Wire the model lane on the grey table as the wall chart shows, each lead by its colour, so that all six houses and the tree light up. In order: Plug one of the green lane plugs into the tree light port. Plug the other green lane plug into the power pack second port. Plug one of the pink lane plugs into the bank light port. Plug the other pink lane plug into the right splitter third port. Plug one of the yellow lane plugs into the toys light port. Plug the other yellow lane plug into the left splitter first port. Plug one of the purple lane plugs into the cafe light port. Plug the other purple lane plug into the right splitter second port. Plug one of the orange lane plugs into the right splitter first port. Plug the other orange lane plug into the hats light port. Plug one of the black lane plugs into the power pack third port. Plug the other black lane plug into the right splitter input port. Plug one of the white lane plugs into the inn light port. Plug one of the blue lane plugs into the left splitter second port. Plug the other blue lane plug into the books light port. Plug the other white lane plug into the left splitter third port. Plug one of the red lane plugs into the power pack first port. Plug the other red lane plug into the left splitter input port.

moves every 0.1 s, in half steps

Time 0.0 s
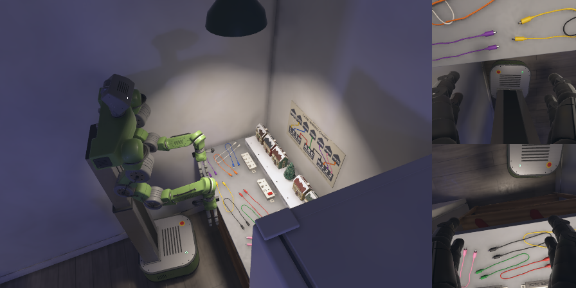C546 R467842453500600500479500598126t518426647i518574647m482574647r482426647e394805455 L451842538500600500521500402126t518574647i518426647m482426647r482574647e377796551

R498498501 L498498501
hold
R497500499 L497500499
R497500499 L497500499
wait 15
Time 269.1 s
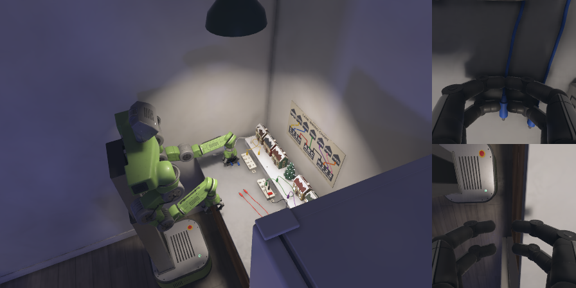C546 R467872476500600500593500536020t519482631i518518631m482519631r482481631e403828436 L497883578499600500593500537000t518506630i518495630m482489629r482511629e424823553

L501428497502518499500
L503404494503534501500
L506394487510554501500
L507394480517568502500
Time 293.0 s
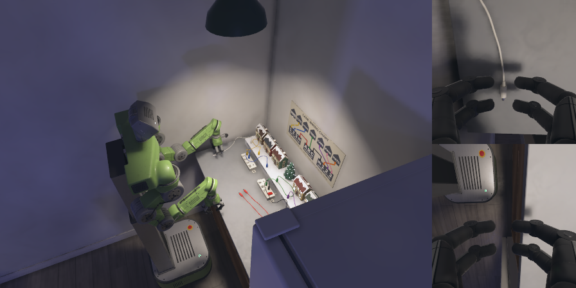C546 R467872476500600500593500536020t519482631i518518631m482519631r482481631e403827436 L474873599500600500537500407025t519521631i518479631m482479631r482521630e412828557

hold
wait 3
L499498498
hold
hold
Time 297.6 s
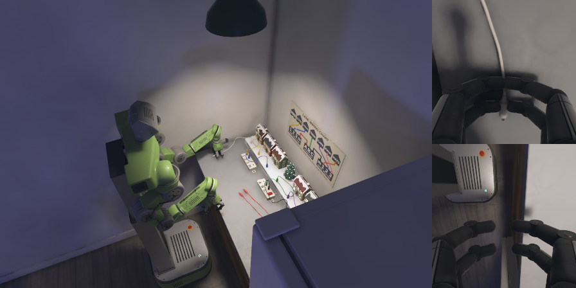C546 R467872476500600500593500536020t519482631i518518631m482519631r482481631e403827436 L474884599500600500537500407000t519505629i518496629m482489628r482511629e410832556

L499462498500498500500
L502434496500496500500
L509410492502494499500
L528398481504488495500
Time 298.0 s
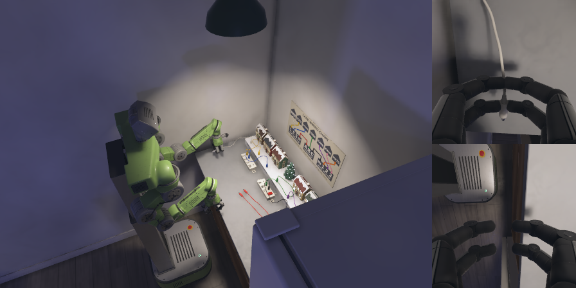C546 R467872476500600500593500536020t519482631i518518631m482519631r482481631e403827436 L476869598501600501540500408000t519505629i518496629m482489628r482511629e412827556

L546400471504480491500
L567414456508474482500
L582434445515472475500
L589448439524472465500
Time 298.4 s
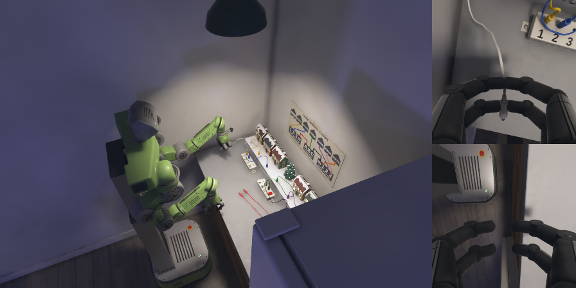C546 R467872476500600500593500536020t519482631i518518631m482519631r482481631e403827436 L492852589515598512557501418000t519505629i518496629m482489628r482511629e417823554

L590454436531474458500
L587464435535478454500
L585468436541482451500
L580478442547486449500
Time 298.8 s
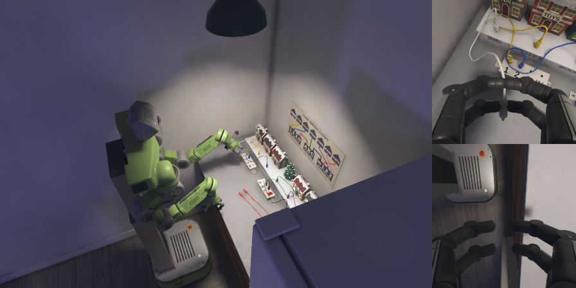C546 R467872475500600500593500536020t519482631i518518631m482519631r482481631e403827436 L509845577538585537569501427000t519505629i518496629m482489628r482511629e419831544

L574488448550488447500
L568500462552490446500
L565510476553492448500
L558528496553494453500
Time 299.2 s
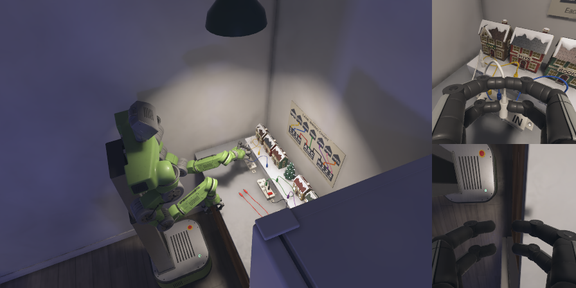C546 R467872475500600500593500536020t519482631i518518631m482519631r482481631e403827436 L525844570558547567576501434000t519505629i518496629m482489628r482511629e417840536

L551542512551496456500
L540560521543498463500
L528568521532500472500
L515558514519500484500
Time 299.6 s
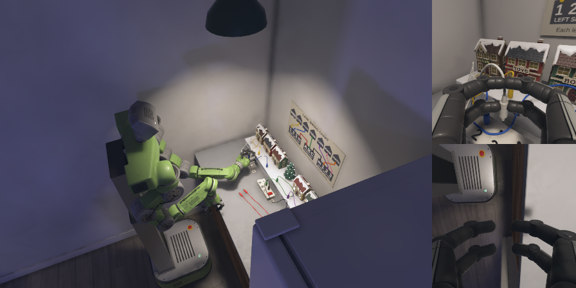C546 R467872475500600500593500536020t519482631i518518631m482519631r482481631e403827436 L535855574563506578578500437000t519505629i518496629m482489628r482511629e419845535

L505542509509500495500
L498522504
L495508503502502499500
hold
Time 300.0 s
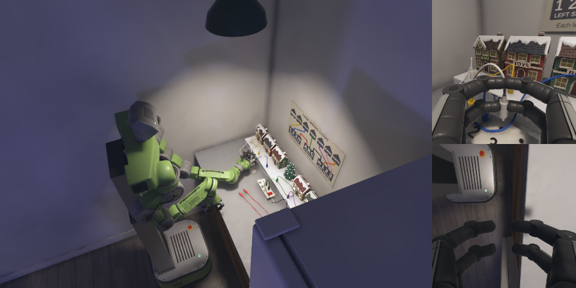C546 R467872475500600500593500536020t519482631i518518631m482519631r482481631e403827436 L536859575563503578578500437000t519505629i518496629m482489628r482511629e420845535

hold
hold
hold
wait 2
L497498502
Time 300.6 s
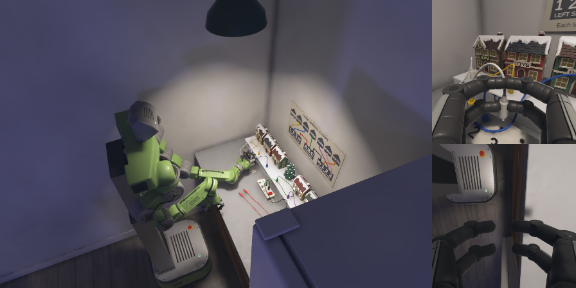C546 R467872475500600500593500536020t519482631i518518631m482519631r482481631e403827436 L536859575563503577577500437000t519505629i518496629m482489628r482511629e420845535

Le506482499
Le507482500
hold
hold
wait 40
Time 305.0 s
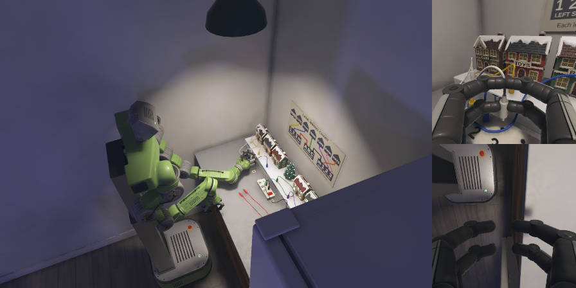C546 R467872475500600500593500536020t519482631i518518631m482519631r482481631e403827436 L536859575563503577577500437000t519505629i518496629m482489628r482511629e420845535

L499504503
L500508504
L501512506
L500514507
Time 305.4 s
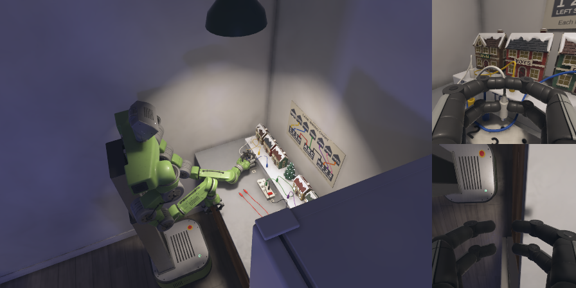C546 R467872475500600500593500536020t519482631i518518631m482519631r482481631e403827436 L536861576563503577577500437000t519505629i518496629m482489628r482511629e421845535

L500514507
L500508504
L499504503
hold
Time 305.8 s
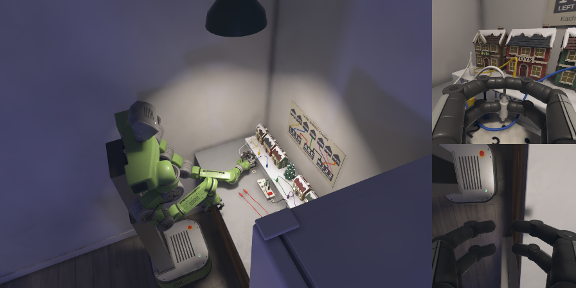C546 R467872475500600500593500536020t519482631i518518631m482519631r482481631e403827436 L536863577563503577578500437000t519505629i518496629m482489628r482511629e422845536

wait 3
L497500499
L497502499
L497504499498500501500
L497502499
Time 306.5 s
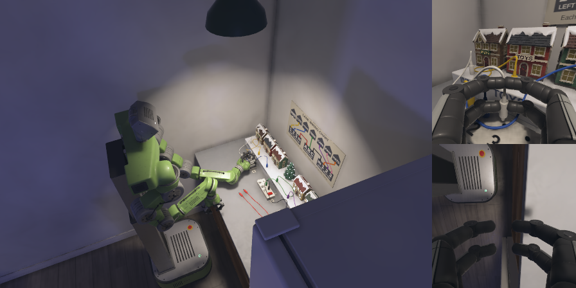C546 R467872475500600500593500536020t519482631i518518631m482519631r482481631e403827436 L536864577563504577578500437000t519505629i518496629m482489628r482511629e422845536

L497502499
L497504499
L498504501
L498504501
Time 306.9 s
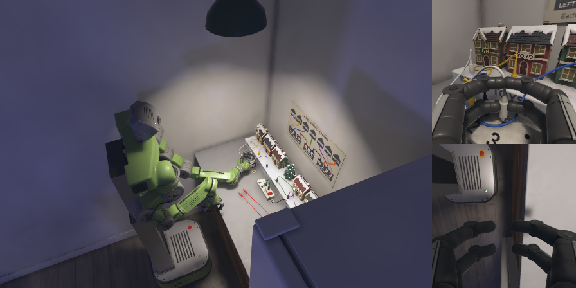C546 R467872475500600500593500536020t519482631i518518631m482519631r482481631e403827436 L536865577563504577577500437000t519505629i518496629m482489628r482511629e422845536

L498506501
L498508501
L498500501
hold
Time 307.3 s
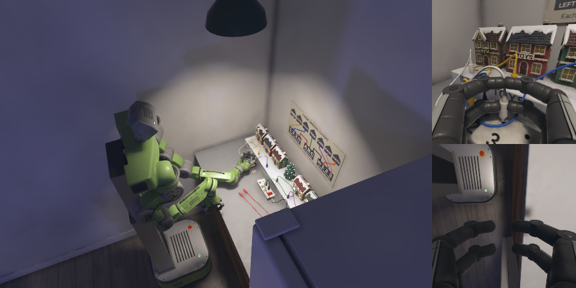C546 R467872475500600500593500536020t519482631i518518631m482519631r482481631e403827436 L536865577563504577577500437000t519505629i518496629m482489628r482511629e422845536

hold
hold
hold
hold
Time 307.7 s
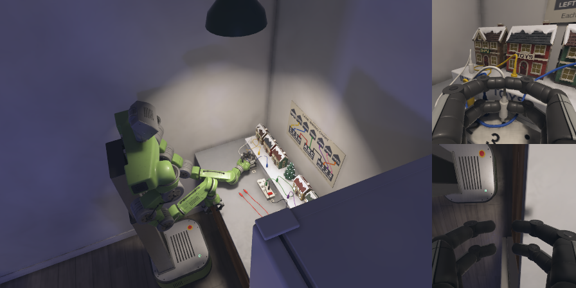C546 R467872475500600500593500536020t519482631i518518631m482519631r482481631e403827436 L536865577563504577577500437000t519505629i518496629m482489628r482511629e422845536

hold
L496498500502498499500
hold
L496498498501500497500
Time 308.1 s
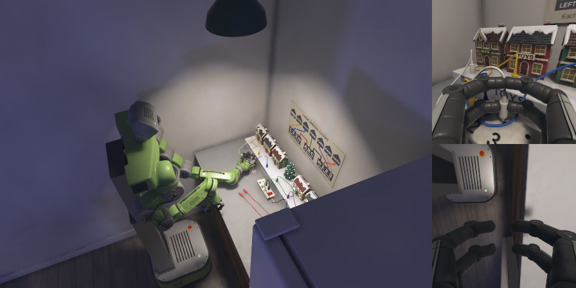C546 R467872475500600500593500536020t519482631i518518631m482519631r482481631e403827436 L536865577563504578578500437000t519505629i518496629m482489628r482511629e422845536

L494498494
L491498489
L490498487
L492498486
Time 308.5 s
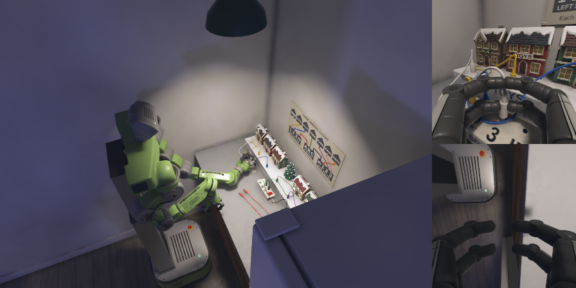C546 R467872475500600500593500536020t519482631i518518631m482519631r482481631e403827436 L535865575563503578578500437000t519505629i518496629m482489628r482511629e421845535

L492498486
L493498488
L495498491
L497498495
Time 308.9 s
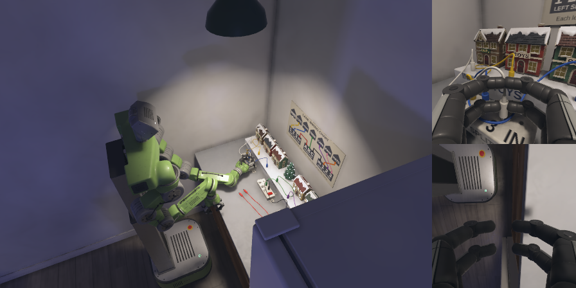C546 R467872475500600500593500536020t519482631i518518631m482519631r482481631e403827436 L534865572563503578578500437000t519505629i518496629m482489628r482511629e420846534

hold
L498490501
L498482501
L500478507
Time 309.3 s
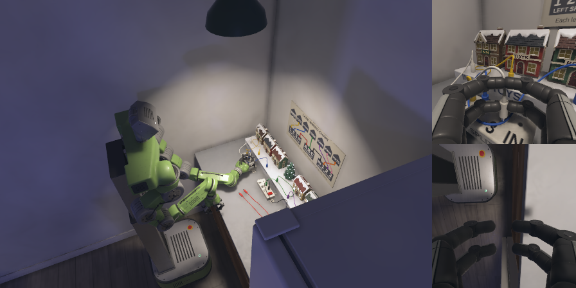C546 R467872475500600500593500536020t519482631i518518631m482519631r482481631e403827436 L534863572563503578578500437000t519505629i518496629m482489628r482511629e419846534

L504480514
L505484516
L504484511
L501490506
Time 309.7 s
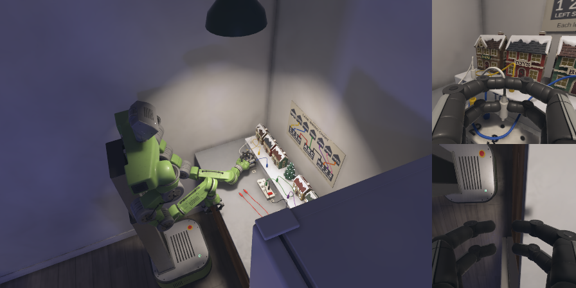C546 R467872475500600500593500536020t519482631i518518631m482519631r482481631e403827436 L535859575563503578578500437000t519505629i518496629m482489628r482511629e420845535

hold
hold
hold
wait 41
L499508503
